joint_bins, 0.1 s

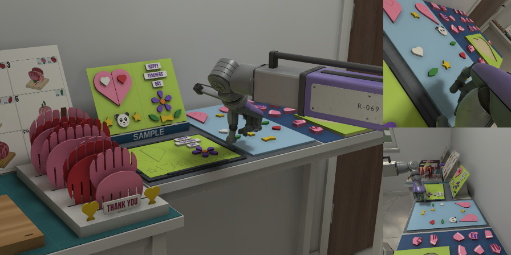R joints -1 89 101 -37 -88 90, 653 -97 22, 0 0 -100, 5 -100 0, 22, tips 16 20 106, 17 76 105, 6 36 86, -8 31 77, -18 32 69. Torso joints 546. Base. Camera -221 1232 601, 58 -75 -33, -78 -62 2

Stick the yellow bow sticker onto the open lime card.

135 128 132 127 123 135 63 128 128 128 128 128 128 128 128 128 128 128 128 128 128 129 128 128 128 128
